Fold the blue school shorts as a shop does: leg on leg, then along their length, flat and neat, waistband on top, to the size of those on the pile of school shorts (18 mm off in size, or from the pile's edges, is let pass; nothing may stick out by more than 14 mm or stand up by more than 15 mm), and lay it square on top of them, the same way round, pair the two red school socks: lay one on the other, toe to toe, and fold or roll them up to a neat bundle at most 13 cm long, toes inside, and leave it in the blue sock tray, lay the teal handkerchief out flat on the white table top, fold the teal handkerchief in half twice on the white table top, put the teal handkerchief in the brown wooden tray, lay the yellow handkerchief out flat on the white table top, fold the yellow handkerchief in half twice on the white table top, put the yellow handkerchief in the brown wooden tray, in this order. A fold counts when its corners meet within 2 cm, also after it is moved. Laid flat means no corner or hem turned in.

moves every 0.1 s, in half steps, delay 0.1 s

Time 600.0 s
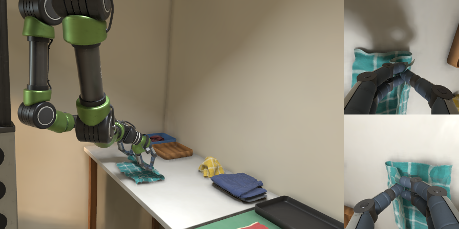C512 R480629579535591522423541451000t500495646i512505647m488504647e444559475 L452629622535591523574458552000t500507644i512497646m488498646e378565527

R494510485517490477500 L492510487515506478500
R494512487517492477500 L492512489515506478500
R494514489517492477500 L492512489515506478500
R494512489517490479500 L495510491517506477500
R494512489515490480500 L495510491517506477500
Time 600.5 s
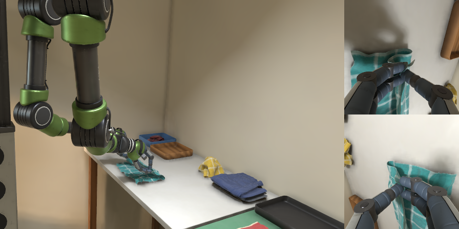C512 R479631576547581535435559453000t500495646i512505647m488504647e443561470 L451631620550581530569442543000t500507644i512497646m488498646e376564523

R494510489513492482500 L495508491513506480500
R497506492510494486500 L495506493510504484500
R497504494507496491500 L497502496507502491500
hold
hold
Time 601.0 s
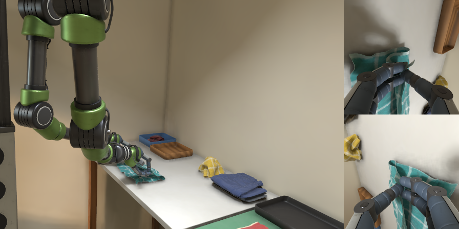C512 R478633575554571545445570455000t500495646i512505647m488504647e442562468 L450633619561571535561430536000t500507644i512497646m488498646e377564523

R500498498
hold
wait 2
L502492498
L506484499
L510476502
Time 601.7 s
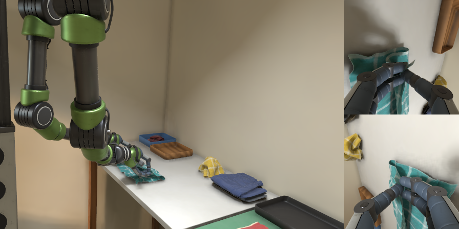C512 R478633575554571545446571455000t500495646i512505647m488504647e442562468 L450633619561571535561429535000t500507644i512497646m488498646e377564523

L517472506
L522472509
L526474510
L530476512
L530482512
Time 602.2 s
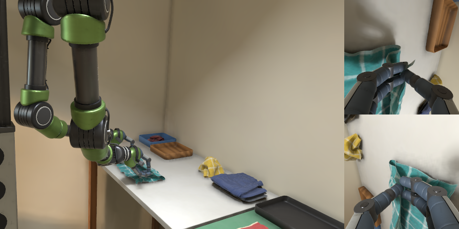C512 R478633575554571545446571455000t500495646i512505647m488504647e442562468 L455627621561571535561429535000t500507644i512497646m488498646e377564523

L526486510
L519490507
L511494504
R499498496 L506496501
hold
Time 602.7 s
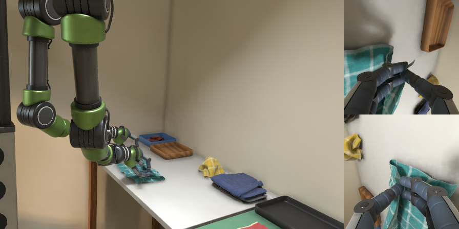C512 R478633575554571545446571455000t500495646i512505647m488504647e442562468 L459625623561571535561429535000t500507644i512497646m488498646e378565526

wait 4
L498498498
L498498500
hold
hold
hold
R497500496 L495502497
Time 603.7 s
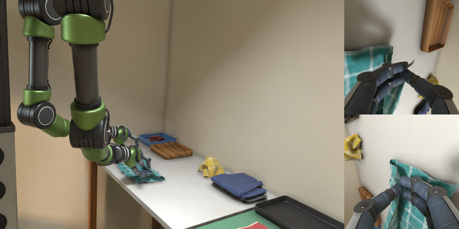C512 R478633575554571545446571455000t500495646i512505647m488504647e442562468 L459625623561571535561429535000t500507644i512497646m488498646e378565527

R495502495 L493506493
R493504493 L486514490
R490506489 L482518489
R488508490 L480522487
R488508488 L478522487
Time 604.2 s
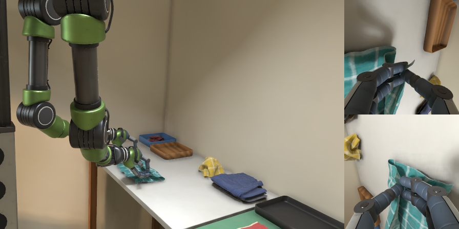C512 R477634574554571545446571455000t500495646i512505647m488504647e442562468 L457628622561571535561429535000t500507644i512497646m488498646e378565526

R488508490 L478522487
R488508490 L478522487
R486508490 L478522487
R486508488 L478522485
R486506488 L478522485
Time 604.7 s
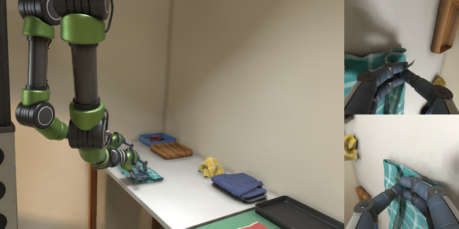C512 R475636572554571545446571455000t500495646i512505647m488504647e441562467 L452633620562570535561429535000t500507644i512497646m488498646e378564525

R486506488 L478520485
R488506490 L480518487
R491504491 L484512490
R495502493 L491506493
hold
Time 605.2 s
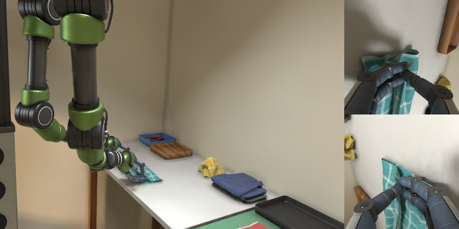C512 R472637571554571545446571455000t500495646i512505647m488504647e440562467 L448637617562570535561429535000t500507644i512497646m488498646e378564523

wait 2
R497496496t500524486i500482490
R497494496t500514491i500491494m500490494
R497492496t500493498i500508498m500508498
R497492496t500480500i500514499m500516499
R497492496t500476501i500521501m500522500
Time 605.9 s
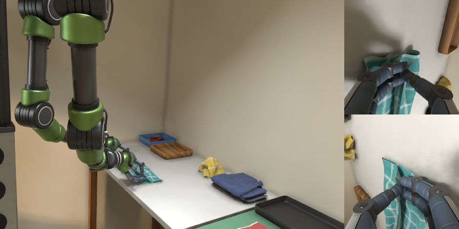C512 R472637570554571545446571455000t500494644i512507646m488506646e440562466 L448637617561571535561429535000t500507644i512497646m488498646e378564523

R497490496t500483501
R497490496t500493501i500509501m500509501
R497492496t500499500
R495492497
hold
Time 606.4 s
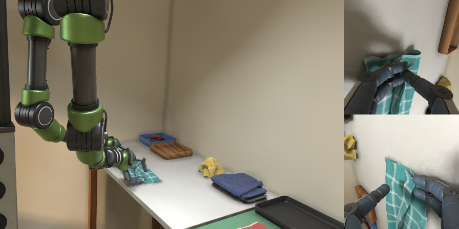C512 R471635570554571545446571455038t500472646i512526647m488527647e441562464 L448637617561571535561429535000t500507644i512497646m488498646e378564523

R497496496m500499500
hold
R497498496
hold
R497498496
hold
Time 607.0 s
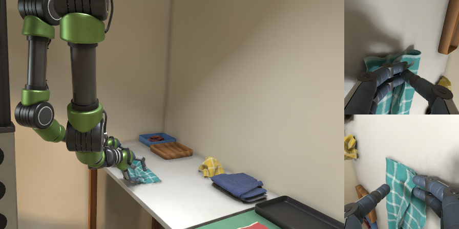C512 R471635570554571545446571455037t500473645i512527647m488526647e440563464 L448637617561571535561429535000t500507644i512497646m488498646e378564523

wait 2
L502492500
L504486501
L510476502
L517470504
L523466507
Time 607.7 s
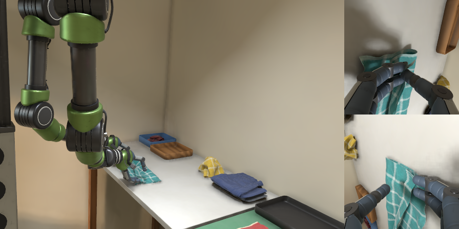C512 R471635570554571545446571455037t500473645i512527647m488526647e440563463 L449635618561571535561429535000t500507644i512497646m488498646e377564523

L526468510
L528472514
L528474514
L528478514
L524484511
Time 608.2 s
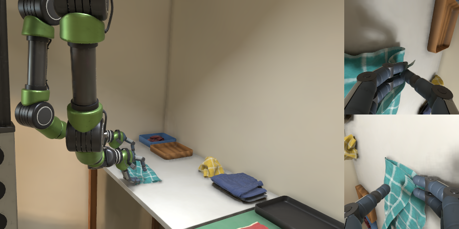C512 R471635570554571545446571455037t500473645i512527647m488526647e440563463 L455629621561571535561429535000t500507644i512497646m488498646e377564524

L511500504
L494516499
L481528495
L477532493
L476532489
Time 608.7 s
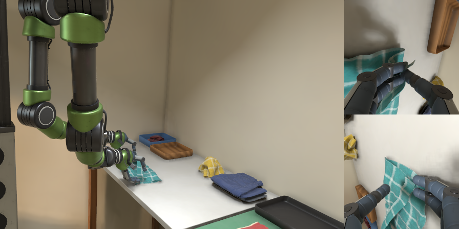C512 R471635570554571545446571455037t500473645i512527647m488526647e440563463 L456631622561571535561429535000t500507644i512497646m488498646e378565526

L476530489
L478524489
L482518491
hold
hold
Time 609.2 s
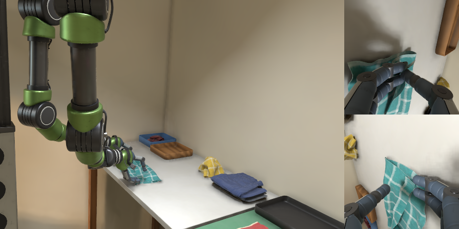C512 R471635570554571545446571455037t500473645i512527647m488526647e440563463 L451637620562570535561429535000t500507644i512497646m488498646e379565526

L497500496
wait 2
L493498497
L490498498
L486498498
L486498498
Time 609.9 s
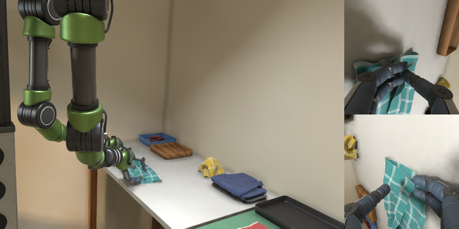C512 R471635570554571545446571455037t500473645i512527647m488526647e440563463 L450638620561571535561429535000t500507644i512497646m488498646e379565526

hold
hold
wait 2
L497494496t500478487i500518490m500518490
L495492497t500490494i500507495m500507495
L495490495t500507500i500489500m500489500
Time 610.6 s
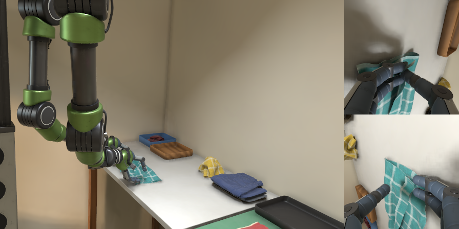C512 R471635570554571545446571455037t500473645i512527647m488526647e440563463 L448637620561571535561429535000t500507644i512497646m488498646e379565525

L495490495t500518502i500481501m500479501
L495490495t500520503i500479501m500479501
L495490495t500513502i500487501m500486501
L495490495t500504500i500495500m500495500
L495492495
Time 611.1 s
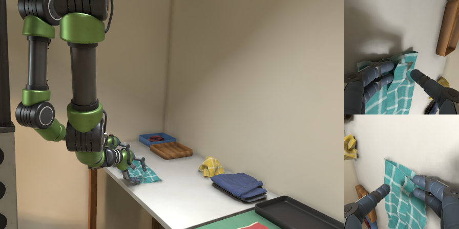C512 R471635570554571545446571455037t500473645i512527647m488526647e440563463 L447636619561571535561429535031t500525646i512477647m488477647e378564523

L495494495
L495496495
L495496495
L495498497
hold
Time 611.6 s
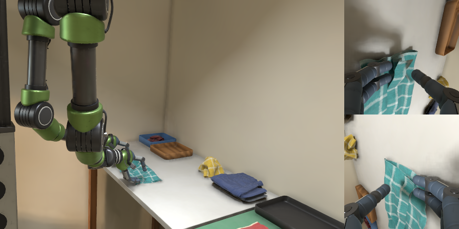C512 R471635570554571545446571455037t500473645i512527647m488526647e440563463 L446635619561571535561429535032t500525645i512476646m488476647e378564522

hold
hold
L497486496497500507500
L497472494492500513500
L499460494485498522500
L499458496482496529500
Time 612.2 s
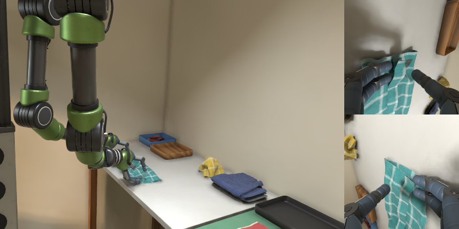C512 R471635570554571545446571455037t500473645i512527647m488526647e440563463 L446633618559573534564432536032t500525645i512476646m488476647e377564521

L504464499481496535500
L509472505479496536500
L515482508477498536500
L520486511477496536500
L522488511477496538500
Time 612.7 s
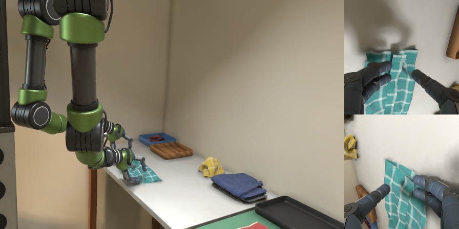C512 R471635569554571545446571455037t500473645i512527647m488526647e440563463 L447627619539589523576455546032t500525645i512476646m488476647e376564522

L524488511477496538500
L522490511477498538500
L520492509477498536500
L515494508477496536500
L513496506477496536500
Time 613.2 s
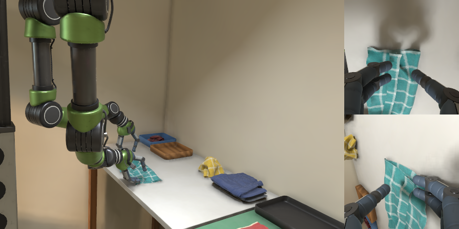C512 R471635570554571545446571455037t500473645i512527647m488526647e440563463 L451626621513599508584485552032t500525645i512476646m488476647e383565535

L511502504477498536500
L509510503477498536500
L509518503477498536500
L507524503477498536500
L504528501477498536500
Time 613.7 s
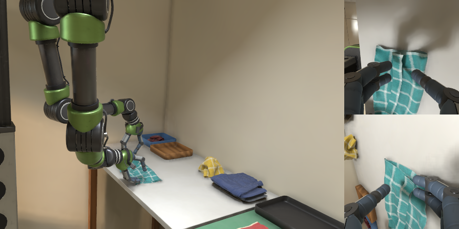C512 R471635570554571545446571455037t500473645i512527647m488526647e440563463 L453627622486599491583517554032t500525645i512476646m488476647e394563549

L502532500477498536500
L499532496480500529500
L497528494485500522500
L495518495492500513500
hold
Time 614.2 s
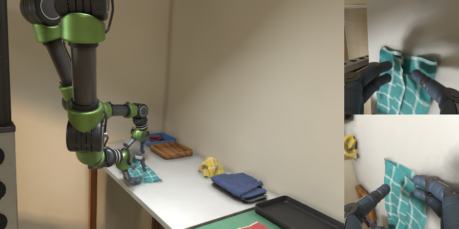C512 R471635570554571545446571455037t500473645i512527647m488526647e440563463 L453634622463590475575544550032t500525645i512476646m488476647e406557562

hold
hold
hold
L497500496
L493502493
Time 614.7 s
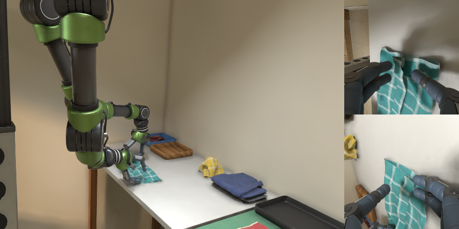C512 R471635569554571545446571455037t500473645i512527647m488526647e440563463 L453635622461588474573547549032t500525645i512476646m488476647e407557564

L486504488
L480504485
L475502484
L476500486
L475500484
